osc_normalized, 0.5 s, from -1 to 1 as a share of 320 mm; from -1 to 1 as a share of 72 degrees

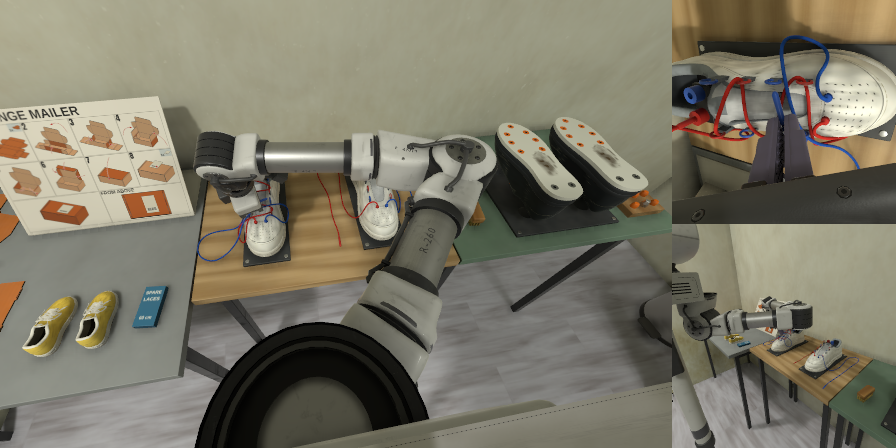R 702 108 117, 39 -2 -92, -90 -24 -37, 4. Base. Head -9 54. Camera 243 -12 619, 59 -10 -80, -16 -99 0

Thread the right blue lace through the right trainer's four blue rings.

[0.020, -0.001, -0.041, 0.102, 0.031, 0.037, 1.00, 0.000, 0.000, 0.000, 0.000, 0.000]
